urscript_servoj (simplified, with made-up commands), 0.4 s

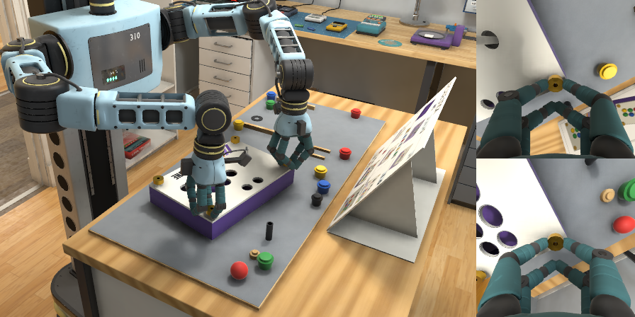R joints 95 29 -96 75 -87 92 -106, 552 -167 82, -4 -8 -100, 87 -49 0, 16, tips 19 -16 129, 19 16 130, -19 5 126, -19 -5 126. L joints 104 20 -112 68 -72 75 105, 586 108 84, 7 -4 -100, 49 87 0, 16, tips 19 16 129, 19 -17 130, -19 -5 126, -19 4 126. Torso joints 657. Base. Camera 1082 -743 679, -52 68 -52, 78 63 3
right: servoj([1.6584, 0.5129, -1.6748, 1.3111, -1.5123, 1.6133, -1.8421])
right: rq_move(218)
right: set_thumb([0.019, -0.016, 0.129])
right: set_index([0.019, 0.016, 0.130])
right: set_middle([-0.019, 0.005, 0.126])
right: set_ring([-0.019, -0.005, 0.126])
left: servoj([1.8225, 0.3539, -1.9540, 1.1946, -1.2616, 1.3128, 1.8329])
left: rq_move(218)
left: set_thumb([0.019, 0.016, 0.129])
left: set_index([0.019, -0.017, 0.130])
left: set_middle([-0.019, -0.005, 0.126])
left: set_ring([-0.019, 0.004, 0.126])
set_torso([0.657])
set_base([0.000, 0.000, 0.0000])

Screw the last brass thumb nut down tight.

right: servoj([1.6474, 0.5134, -1.6552, 1.3064, -1.4390, 1.6026, -0.7882])
right: rq_move(251)
right: set_thumb([0.018, 0.014, 0.112])
right: set_index([0.019, -0.026, 0.098])
right: set_middle([-0.019, -0.024, 0.102])
right: set_ring([-0.019, 0.026, 0.101])
left: servoj([1.7772, 0.3736, -1.8767, 1.2063, -1.2513, 1.3674, 0.7915])
left: rq_move(251)
left: set_thumb([0.019, -0.014, 0.112])
left: set_index([0.019, 0.027, 0.098])
left: set_middle([-0.019, 0.025, 0.101])
left: set_ring([-0.019, -0.026, 0.101])
set_torso([0.658])
set_base([0.000, 0.000, 0.0002])
